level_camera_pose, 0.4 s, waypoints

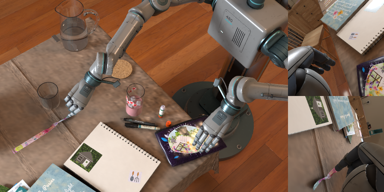R -178 1279 733, -48 87 7, -32 -10 -94, 32, tips 15 14 122, 15 84 123, 6 36 87, -9 31 78, -18 32 70. L 296 1183 590, 0 100 0, 70 0 72, 93, tips 15 10 122, 21 -103 119, 4 -105 123, -13 -106 119, -28 -102 98. Camera 1340, 6 85 53, 100 -7 0
R455820433452587507468490406032t500500500i500500500m500500500r500500500l500500500 L574796397500600500570500572093t500500500i500500500m500500500r500500500l500500500

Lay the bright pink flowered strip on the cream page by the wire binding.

R454821433440580503490496401019t500508500i500488500m500499500l501500500
